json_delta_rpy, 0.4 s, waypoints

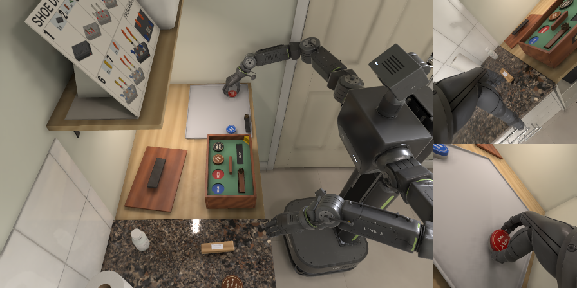R 485 -573 24, 0 0 -100, 99 14 0, 46, tips 13 10 105, 20 68 106, 5 70 105, -9 34 56, -18 33 50. L 468 283 191, 0 0 -100, -97 25 0, 81, tips 13 10 103, 18 -89 104, 3 -90 105, -11 -90 102, -24 -88 86. Base. Camera 705 624 1088, -6 -62 -78, -99 14 -3

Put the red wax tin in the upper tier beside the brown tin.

{"right": {"position": {"x": 0.1, "y": 2.6, "z": 5.8}, "rotation": {"roll": 0.0, "pitch": 0.0, "yaw": 0.2}, "grip": 0.36, "thumb": {"thumb_x": 0.9, "thumb_y": 13.8, "thumb_z": -2.1}, "index": {"index_x": -1.0, "index_y": -6.6, "index_z": -1.1}, "middle": {"middle_x": 0.0, "middle_y": -6.4, "middle_z": -1.5}, "ring": {"ring_x": 0.0, "ring_y": 0.0, "ring_z": -2.0}, "little": {"little_x": 1.0, "little_y": 0.0, "little_z": -2.0}}, "left": {"position": {"x": 0.1, "y": -0.2, "z": 0.0}}, "base": {"forward": 0.1, "left": -0.1, "turn_left": 0.0}}
